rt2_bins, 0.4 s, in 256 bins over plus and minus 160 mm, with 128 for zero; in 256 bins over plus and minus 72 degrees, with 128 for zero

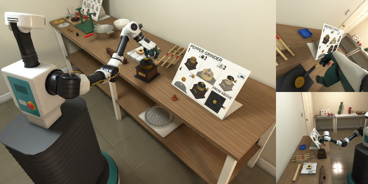R 623 -348 195, 2 -4 -100, 8 -100 4, 38, tips 15 21 125, 24 74 125, 7 73 125, -10 40 65, -21 39 59. Base. Camera -466 -822 909, 67 37 -65, 43 -90 -7

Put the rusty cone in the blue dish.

0 88 66 128 121 125 137 155 128 128 128 128 128 128 128 128 128 128 128 128 128 128 128 128 128 128
